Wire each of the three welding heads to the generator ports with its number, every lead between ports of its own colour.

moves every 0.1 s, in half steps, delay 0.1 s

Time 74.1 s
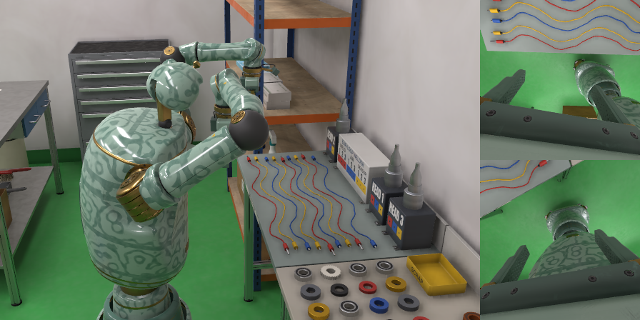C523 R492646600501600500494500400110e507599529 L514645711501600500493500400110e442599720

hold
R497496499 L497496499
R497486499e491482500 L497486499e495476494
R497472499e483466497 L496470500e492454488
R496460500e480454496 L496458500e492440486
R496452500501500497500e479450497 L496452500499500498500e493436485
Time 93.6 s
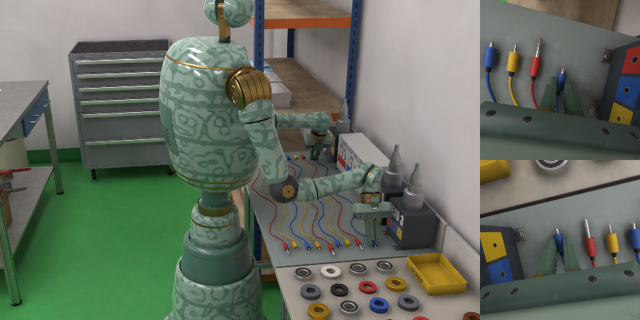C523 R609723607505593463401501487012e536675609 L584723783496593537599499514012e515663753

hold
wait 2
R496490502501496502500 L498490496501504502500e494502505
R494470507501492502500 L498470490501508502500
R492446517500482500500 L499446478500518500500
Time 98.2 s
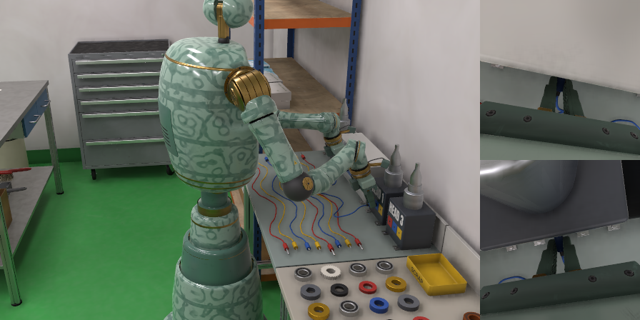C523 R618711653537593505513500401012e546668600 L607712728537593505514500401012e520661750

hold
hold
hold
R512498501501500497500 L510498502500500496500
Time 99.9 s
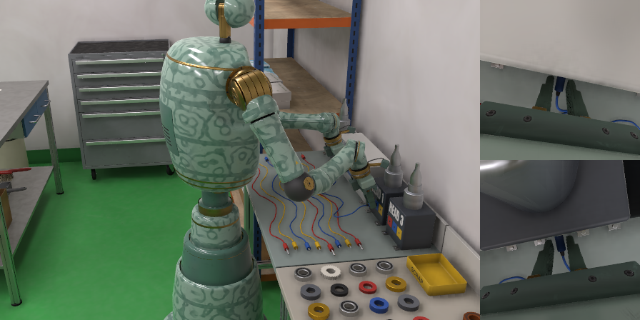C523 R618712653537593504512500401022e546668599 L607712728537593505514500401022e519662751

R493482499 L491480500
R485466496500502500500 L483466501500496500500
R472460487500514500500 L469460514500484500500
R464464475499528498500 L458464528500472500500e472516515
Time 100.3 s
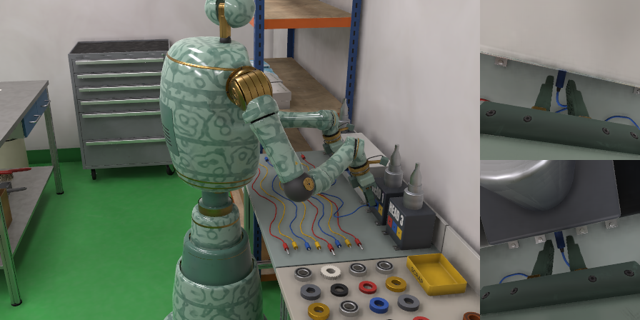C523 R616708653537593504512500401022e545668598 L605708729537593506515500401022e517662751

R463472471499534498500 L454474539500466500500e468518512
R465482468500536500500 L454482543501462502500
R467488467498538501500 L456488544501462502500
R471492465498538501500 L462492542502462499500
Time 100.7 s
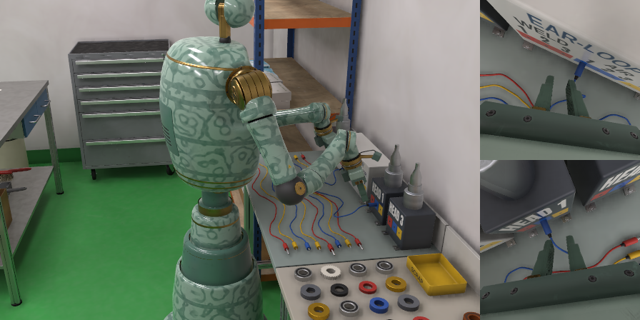C523 R609702646538593496489500401022e539671598 L596703736535593513537499407022e510666753

R476494467500538500500 L467496544502462499500
R479498468499538498500 L472498544501462502500
R483502468497538499500 L474500545501460502500
R488504470498538501500 L478504543500462500500
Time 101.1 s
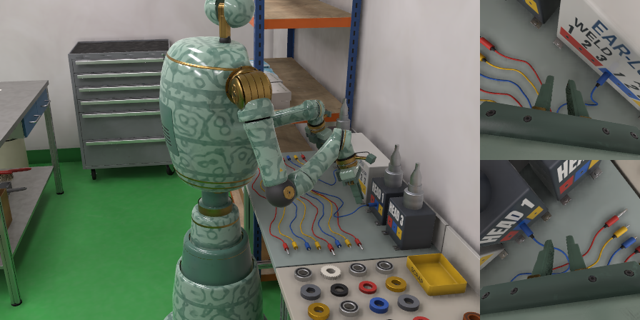C523 R603701639535593486462500408022e532675602 L588701745530593523562500421022e505670752

R493506470500538500500e487508524 L483506545502462499500e497504497
R496506471499538498500e491506519 L486508546501462502500
R497508470499536498500 L486508546501462502500
R497508470500538500500 L485508544502462499500
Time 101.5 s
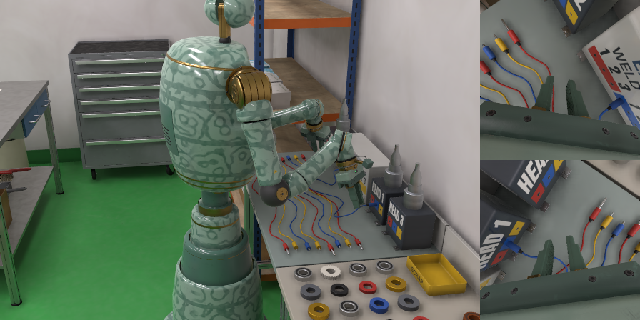C523 R601702632530593476437500422022e528677608 L584703755522593530581500442022e504671750

R495508469500538500500 L485508544502462499500
R496508471499536498500 L488508545500462500500
R497510470497536499500 L487508543500464500500
R497510469497538499500 L485510544502464499500
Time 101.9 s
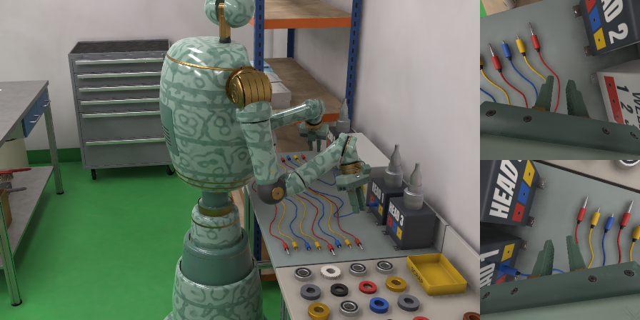C523 R601705626522593469418500442022e526678613 L581705765512593535595500467022e505671748

R492514468500538500500e500502515 L483516545502462499500e507496506
R490522469500536500500 L481522546501462502500e506496508
R488530468499536498500 L478528543501462502500e504496509
R487534471499534498500 L476534539500464500500
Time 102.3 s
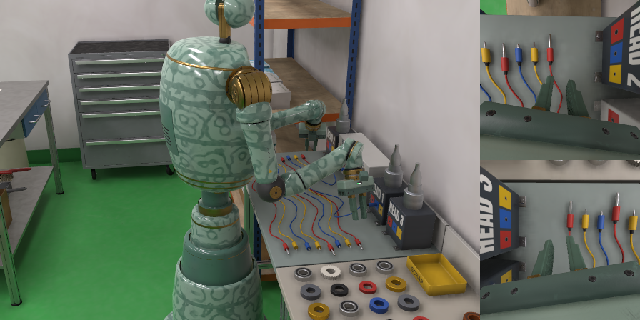C523 R599708619512593464406500467022e526678617 L578708774502593537600500495022e506670749

R487528477500528500500 L479530532502472499500
R491520484500518500500 L486520522502482499500
R496510491500510500500 L494510511500492500500
hold
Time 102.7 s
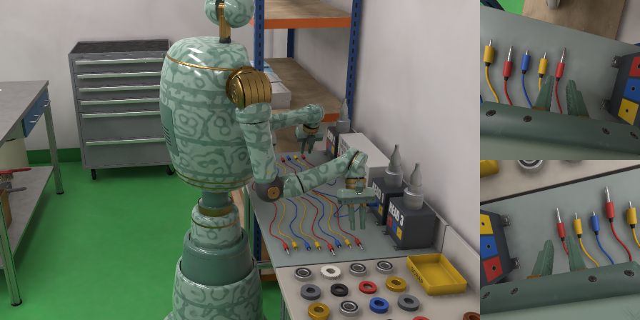C523 R597714614505593463401500487022e525678618 L574715781494593537599500516022e506670750

L499498498500500500500
hold
R500502500 L498502501
R499510494 L497510508
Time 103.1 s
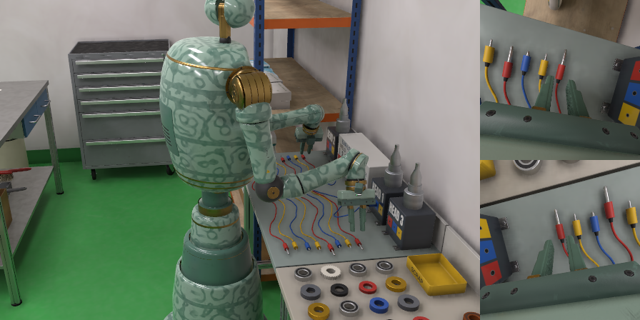C523 R597715614504593462401500489022e525678618 L574715782493593537599500517022e506670750

R498520486500498500500 L495518513
R499528483 L494526516
R499530483 L496530515
R499528489 L496528511
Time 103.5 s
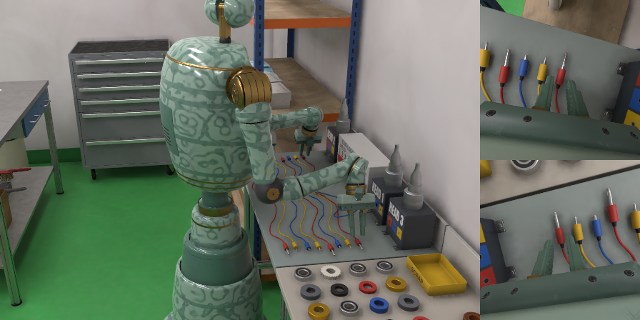C523 R597719612504593462401500488022e525678614 L573719784493593537599500517022e505670753

R499522494 L499520507
L499510503
hold
hold
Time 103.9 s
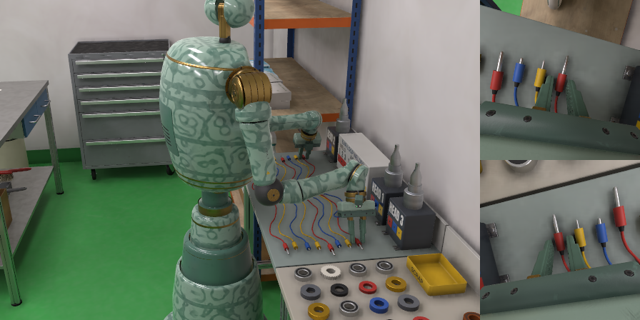C523 R597723610505593462401500488023e524678611 L573723786494593537599500517022e505669754

R500504500500500500478 L498504501500500500478
hold
hold
hold
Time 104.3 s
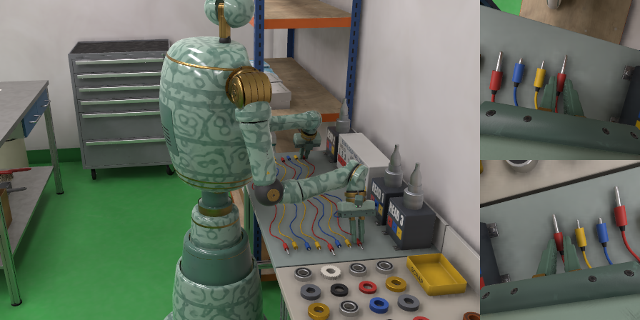C523 R597723610505593463401501488012e524678611 L573723786494593537599499517012e505669754

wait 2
R497486503500496500500e498500496 L499486498500504500500
R500466509501490502500e497500503 L502466495500510500500
R503444521500480500500e500500515 L509444487500520500500
R503438531500472500500e500502520 L511438480501530502500
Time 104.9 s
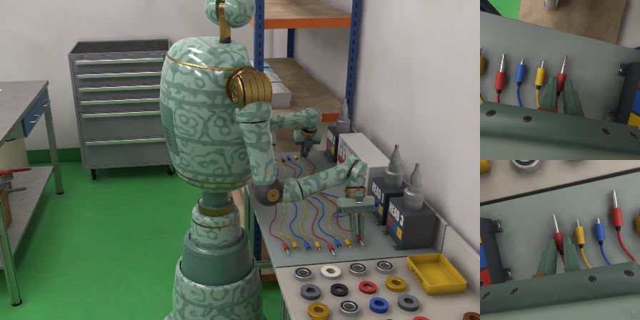C523 R597718611507593463402500483012e524678611 L573718785496593537599499511012e504670754

R504450538500466500500e501502513 L513450476501534502500
R506464541498464501500e503500503 L512468474498536501500
R506474541498464501500 L513476476498536501500
R505476540501464502500 L513476476500536500500e491498515
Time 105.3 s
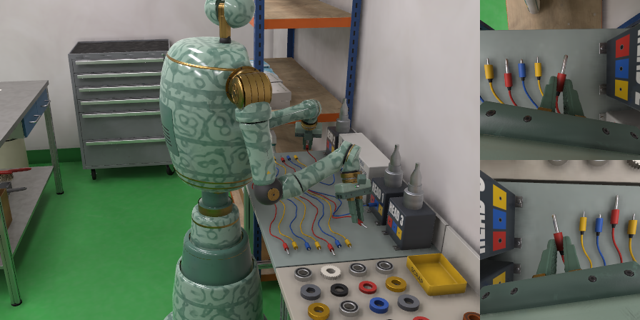C523 R598709620516592465409500458012e524678613 L576709780505593537599500486012e502671753

R505478540503464501500 L515478475500538500500
R505480540500464500500 L515482475499538498500
R505484540500464500500 L512484474497536499500
R503488540501462502500 L511488475498536501500
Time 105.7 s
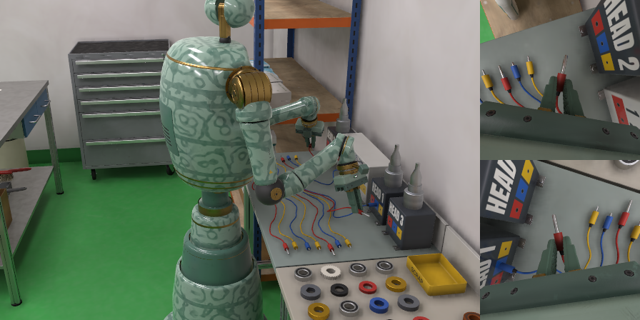C523 R599704628525592471424500436012e525678612 L579704774516593534591500459012e501670757

R503492540501462502500e514494478 L512492474500538500500
R503494540500464500500e517494475 L512492474500538500500
R502496539502464499500e515494475 L511494475500536500500
R501498541503464501500e516492477 L511498475500536500500
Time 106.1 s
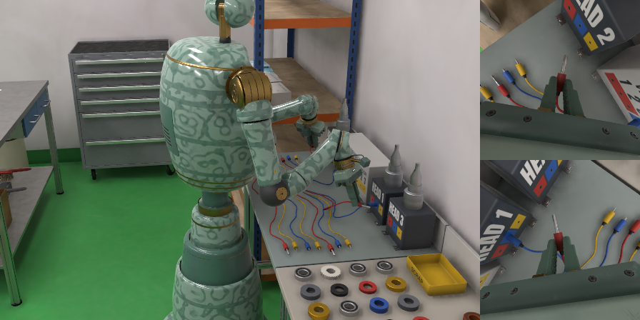C523 R600702637532592478444500417012e528677608 L582702769524593529576500435012e499670760

R502500539501464502500 L511500475498538501500
R502502539500464500500 L511500475498538501500
R502502539500464500500 L511500475497536499500
R500500539501464502500 L511500475499536498500
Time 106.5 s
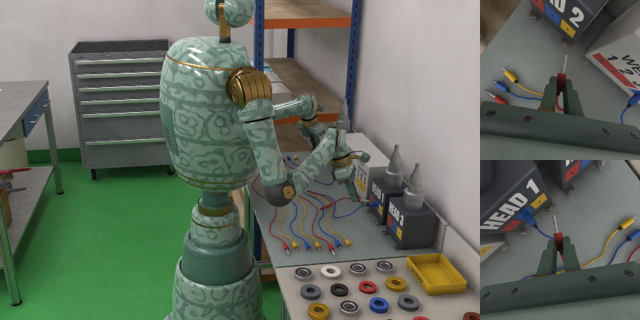C523 R601702646536592488469500405012e532675604 L584702764531593521555501417012e498669764

R502500539501462502500 L511502475500538500500
R505502540503462501500 L512504474500538500500e506488522
R509506540502464499500 L518506476498536501500
R510510537500468500500 L519508480498532501500
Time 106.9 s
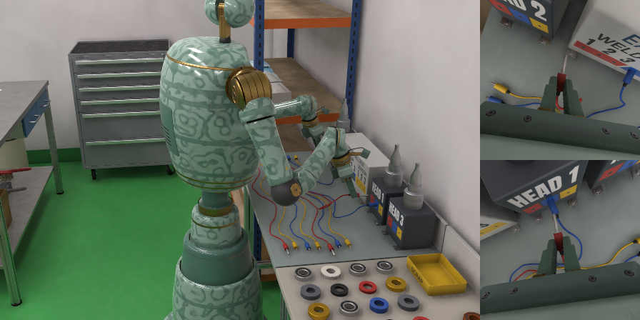C523 R602703654538593498496500400012e536673601 L587703758536593512530501405012e499667768

R513510527500476500500 L517508484499526498500
R509506520503482501500 L512508488499518498500
R505502511 L506504493500510500500
R502500504500496500500
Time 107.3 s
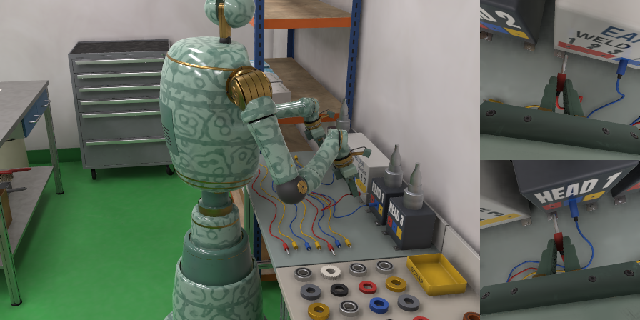C523 R604705660537593505513500401012e541671601 L591705755537593505514500401012e501665769

L500498500
hold
R499502498 L500500500
R502514499500502500500e502496495 L502514499
R504526498e502498495 L504526500500498500500
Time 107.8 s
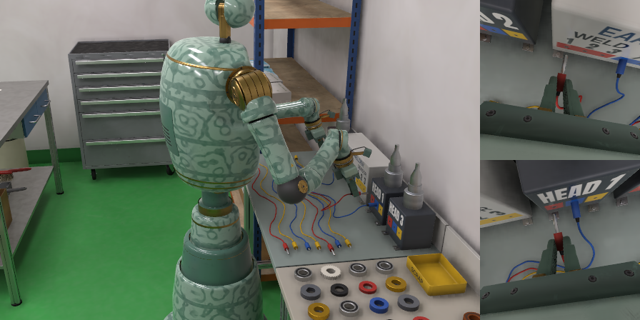C523 R604705660537593505514500401012e541671601 L591705755537593505513500401012e501665769

R509528500500502500500e504498498 L509528500
R512526501 L516524501498498501500
R516514501502502499500 L519514502
R519504502 L521504503
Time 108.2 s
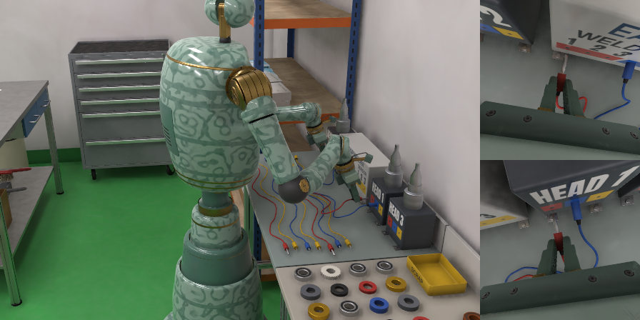C523 R606711660537593504513499401012e542670600 L593711755537593505514500401012e503665768

R526498504 L526498504
R533498505 L532496503
R536498501 L534498507
R534498502 L534496507501500497500
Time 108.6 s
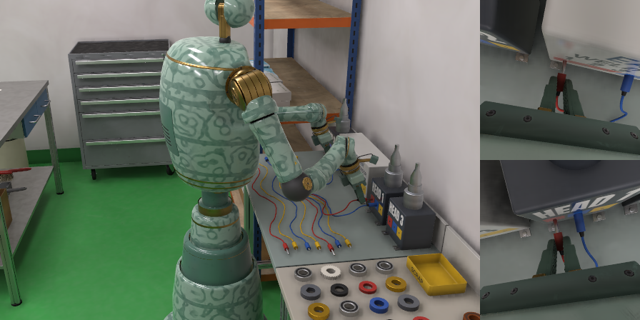C523 R611711661537593505512500401012e545669602 L599711756536593505514499401012e508663766

R533496500 L534494507502498495500
R533496500499502494500 L534494507502498490500
R534496502500502491500 L538494507
R531496501500502491500 L534494507
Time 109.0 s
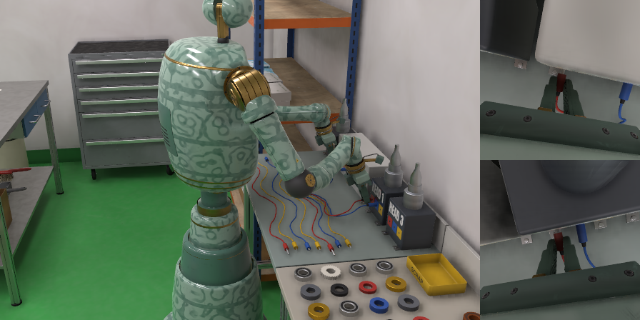C523 R615711662536593505513501401012e548668605 L602712756536593505514500401012e512661764

L524494504501498493500
hold
L524494504
hold
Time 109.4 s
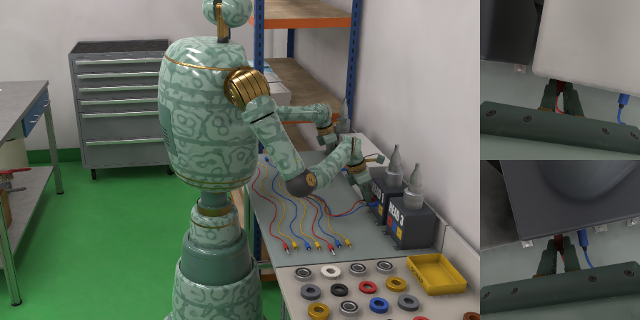C523 R616711662537593505512500401012e549668605 L603712757536593505514500401012e513661764

R522496499 L522494505
R513498499500500496500 L512496503500500496500
R502498499499500498500 L503498501501500497500
R497498499 L498498501
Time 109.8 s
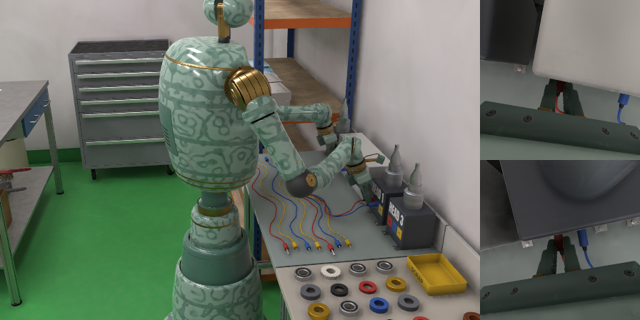C523 R616711662537593505512500401012e548668605 L603712757536593505514500401012e512661764

R497498497500502500500 L497498499
L497498499499500498500
hold
hold
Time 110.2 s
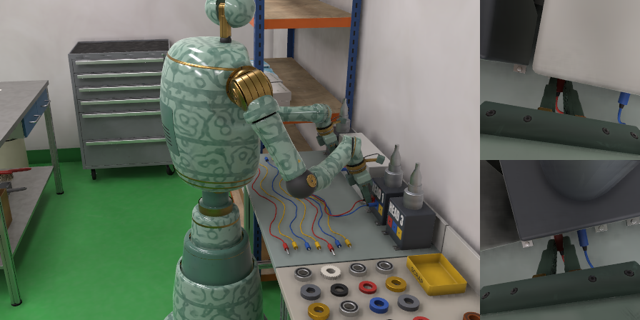C523 R616711662537593505512500401012e548668605 L603712757537593505514500401012e511662765

R497498499 L498498501
R499498498500500500510 L500498500500500500510
hold
hold
R498500501
